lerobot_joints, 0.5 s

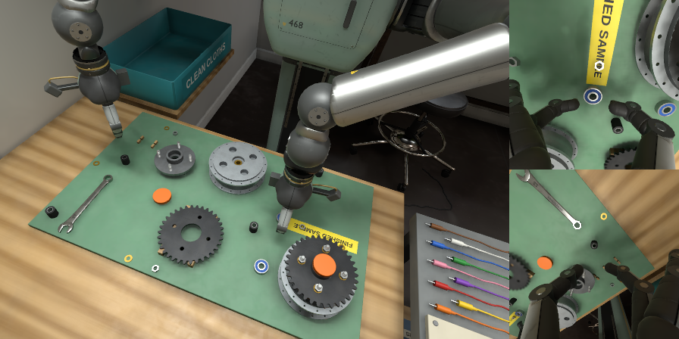R joints 131 59 -136 111 -74 15 -94, 476 -376 146, 0 0 -100, -64 -77 0, 32, tips 0 -26 145, 23 103 129, 0 24 147, -23 102 129. L joints 108 15 -124 105 -57 9 1, 482 66 40, 0 0 -100, 100 5 0, 40, tips 0 30 129, 23 -103 129, 0 -28 130, -23 -103 129. Torso joints 692. Base. Camera 869 65 626, -64 -15 -76, -34 94 10
{"right_j1.pos": 131.1, "right_j2.pos": 58.8, "right_j3.pos": -135.7, "right_j4.pos": 111.4, "right_j5.pos": -74.3, "right_j6.pos": 15.2, "right_j7.pos": -93.8, "right_grip.pos": 25, "right_thumb_x.pos": 0.0, "right_thumb_y.pos": -25.5, "right_thumb_z.pos": 144.8, "right_index_x.pos": 23.0, "right_index_y.pos": 102.7, "right_index_z.pos": 128.8, "right_middle_x.pos": 0.0, "right_middle_y.pos": 23.9, "right_middle_z.pos": 146.6, "right_ring_x.pos": -23.0, "right_ring_y.pos": 102.2, "right_ring_z.pos": 129.5, "left_j1.pos": 108.0, "left_j2.pos": 15.0, "left_j3.pos": -124.4, "left_j4.pos": 105.3, "left_j5.pos": -57.2, "left_j6.pos": 9.3, "left_j7.pos": 0.9, "left_grip.pos": 31, "left_thumb_x.pos": 0.0, "left_thumb_y.pos": 29.5, "left_thumb_z.pos": 129.1, "left_index_x.pos": 23.0, "left_index_y.pos": -102.5, "left_index_z.pos": 129.0, "left_middle_x.pos": 0.0, "left_middle_y.pos": -27.8, "left_middle_z.pos": 130.2, "left_ring_x.pos": -23.0, "left_ring_y.pos": -102.7, "left_ring_z.pos": 128.9, "t1.pos": 692.3, "forward.pos": 0.0, "left.pos": 0.0, "turn_left.pos": 0.0}

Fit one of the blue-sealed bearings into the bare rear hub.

{"right_j1.pos": 131.1, "right_j2.pos": 58.8, "right_j3.pos": -135.7, "right_j4.pos": 111.4, "right_j5.pos": -74.3, "right_j6.pos": 15.2, "right_j7.pos": -93.8, "right_grip.pos": 25, "right_thumb_x.pos": 0.0, "right_thumb_y.pos": -26.1, "right_thumb_z.pos": 144.7, "right_index_x.pos": 23.0, "right_index_y.pos": 102.8, "right_index_z.pos": 128.7, "right_middle_x.pos": 0.0, "right_middle_y.pos": 24.4, "right_middle_z.pos": 146.5, "right_ring_x.pos": -23.0, "right_ring_y.pos": 102.2, "right_ring_z.pos": 129.4, "left_j1.pos": 105.4, "left_j2.pos": 14.0, "left_j3.pos": -125.2, "left_j4.pos": 104.2, "left_j5.pos": -56.2, "left_j6.pos": 7.2, "left_j7.pos": 0.8, "left_grip.pos": 23, "left_thumb_x.pos": 0.0, "left_thumb_y.pos": 24.4, "left_thumb_z.pos": 129.1, "left_index_x.pos": 23.0, "left_index_y.pos": -102.6, "left_index_z.pos": 128.9, "left_middle_x.pos": 0.0, "left_middle_y.pos": -22.8, "left_middle_z.pos": 130.3, "left_ring_x.pos": -23.0, "left_ring_y.pos": -102.8, "left_ring_z.pos": 128.8, "t1.pos": 692.3, "forward.pos": 0.0, "left.pos": 0.0, "turn_left.pos": 0.0}
